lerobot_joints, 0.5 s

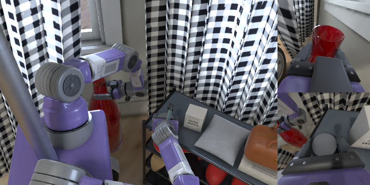R joints 22 104 50 101 29 -26 45, 395 240 560, 23 79 -57, 96 -28 0, 76. L joints 46 89 -16 60 120 -84 -16, 122 547 469, -93 31 -22, 32 95 -1, 81. Torso joints 20. Camera 176 -470 1479, 10 69 -72, 99 -16 -1
{"right_j1.pos": 21.7, "right_j2.pos": 104.0, "right_j3.pos": 49.9, "right_j4.pos": 101.4, "right_j5.pos": 28.7, "right_j6.pos": -26.1, "right_j7.pos": 44.5, "right_grip.pos": 81, "left_j1.pos": 46.0, "left_j2.pos": 88.7, "left_j3.pos": -15.8, "left_j4.pos": 60.1, "left_j5.pos": 120.2, "left_j6.pos": -84.3, "left_j7.pos": -16.3, "left_grip.pos": 86, "t1.pos": 20.0}

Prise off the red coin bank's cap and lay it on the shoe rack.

{"right_j1.pos": 21.9, "right_j2.pos": 104.4, "right_j3.pos": 50.0, "right_j4.pos": 101.4, "right_j5.pos": 28.2, "right_j6.pos": -26.6, "right_j7.pos": 44.6, "right_grip.pos": 94, "left_j1.pos": 46.2, "left_j2.pos": 88.9, "left_j3.pos": -15.9, "left_j4.pos": 59.4, "left_j5.pos": 120.2, "left_j6.pos": -84.4, "left_j7.pos": -16.7, "left_grip.pos": 100, "t1.pos": 19.8}
